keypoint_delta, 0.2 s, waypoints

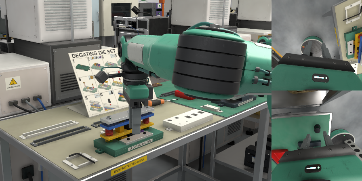R 676 441 1794, -1 100 -1, 77 0 -64, 46. L 1 341 871, 0 100 0, -20 0 98, 35. Base. Camera 522, 0 27 96, 100 -1 0

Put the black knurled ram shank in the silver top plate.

R501512499508500507498500496 B500500500
